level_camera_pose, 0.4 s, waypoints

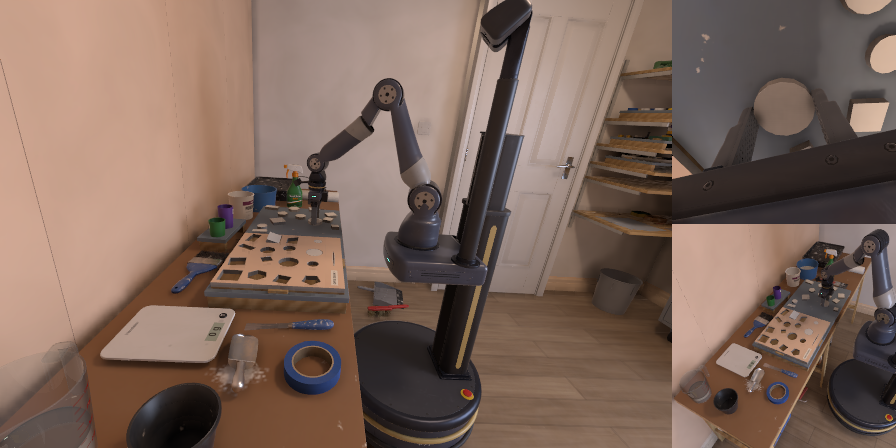R -55 399 1160, 0 100 0, 9 0 100, 55. Base. Camera 484, 2 34 94, 100 -7 0
R486600540500600500509500600055 B500500500

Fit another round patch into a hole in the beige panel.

R484592522500600500509500600049
